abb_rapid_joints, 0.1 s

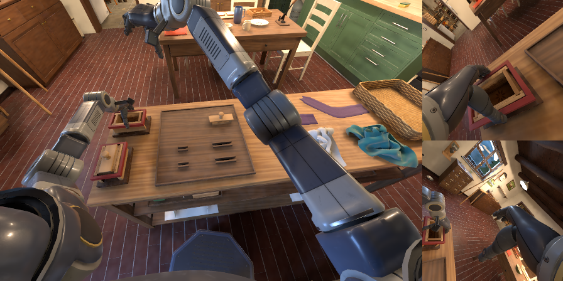R joints -25 91 -36 32 60 -51 -34, 633 281 453, 40 38 -84, 23 84 49, 96, tips 15 -12 123, 21 106 124, 4 106 125, -13 107 122, -28 104 102. L joints 50 64 -64 40 55 -48 -1, 649 500 77, 0 0 -100, -97 -24 0, 96, tips 15 15 121, 21 -111 120, 4 -111 124, -12 -110 120, -29 -104 102. Torso joints 579. Base. Camera 108 11 672, 59 6 -80, 11 -99 0
T_ROB_R: MoveAbsJ [-24.9,91.3,-35.7,31.6,59.7,-50.5,-34.3], vmax, fine, tool0;
T_ROB_R: g_MoveTo 96.0;
T_ROB_R: Set_thumb [15.0,-12.1,123.1];
T_ROB_R: Set_index [21.1,105.7,124.2];
T_ROB_R: Set_middle [3.9,106.3,125.3];
T_ROB_R: Set_ring [-12.6,106.7,121.6];
T_ROB_R: Set_little [-28.1,104.4,102.2];
T_ROB_L: MoveAbsJ [49.8,64.1,-64.0,39.7,54.6,-48.2,-1.2], vmax, fine, tool0;
T_ROB_L: g_MoveTo 96.0;
T_ROB_L: Set_thumb [15.3,15.2,120.9];
T_ROB_L: Set_index [21.2,-111.2,120.2];
T_ROB_L: Set_middle [4.2,-110.5,124.1];
T_ROB_L: Set_ring [-12.0,-110.5,119.9];
T_ROB_L: Set_little [-28.6,-104.3,102.2];
Set_torso [579.2];
Set_base [0.0,0.0,0.0];

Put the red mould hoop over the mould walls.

T_ROB_R: MoveAbsJ [-24.9,91.3,-35.7,31.6,59.7,-50.6,-34.2], vmax, fine, tool0;
T_ROB_R: Set_thumb [14.9,-12.0,123.1];
T_ROB_L: MoveAbsJ [49.8,63.8,-63.9,39.6,54.4,-47.8,-1.3], vmax, fine, tool0;
T_ROB_L: Set_thumb [10.9,2.2,122.9];
T_ROB_L: Set_index [20.3,-102.3,123.1];
T_ROB_L: Set_middle [4.3,-96.6,127.0];
T_ROB_L: Set_ring [-11.6,-102.7,121.9];
T_ROB_L: Set_little [-28.4,-104.6,102.6];
Set_base [0.2,0.2,0.0];
